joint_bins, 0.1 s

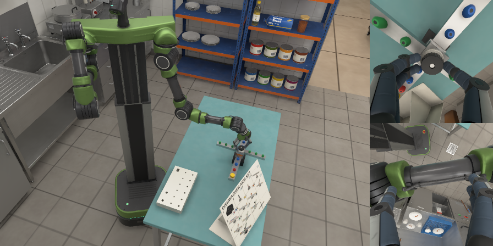R joints -4 81 128 -3 111 2, 253 -201 1658, 0 0 -100, 100 0 0, 126, tips 0 -75 146, 12 74 147, -12 74 147. L joints 62 12 82 -22 -61 -145, 296 697 993, 0 -1 -100, -4 100 -1, 40, tips 0 29 145, 12 -27 146, -12 -28 147. Torso joints 844. Base. Camera 1565 56 2451, -72 14 -68, 16 99 3

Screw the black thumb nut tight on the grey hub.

128 128 128 128 128 128 255 128 128 128 128 128 128 128 128 128 125 135 118 116 106 165 83 128 128 128 128 128 128 128 128 128 128 128 128 128
